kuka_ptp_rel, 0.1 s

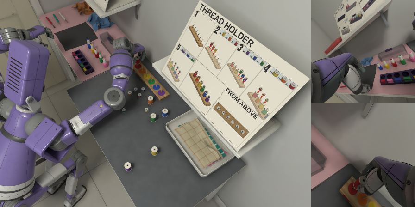R joints 143 26 -77 61 -118 79 -138, 773 -173 84, 5 -1 -100, 99 -14 5, 22, tips 15 27 124, 21 65 126, 4 64 125, -13 58 122. L joints 154 68 -63 128 73 -96 60, 519 245 202, 34 3 -94, -94 -8 -34, 40, tips 15 -19 124, 21 -74 126, 4 -74 125, -13 -74 122. Torso joints 132. Base. Camera -9 -814 1081, 47 31 -83, 55 -84 0

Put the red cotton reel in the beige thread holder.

R: PTP_REL {A1 -0.45, A2 0.23, A3 -0.12, A4 0.50, A5 -0.23, A6 -0.30, A7 0.39}
R: GRIP(7.0)
L: GRIP(39.8)
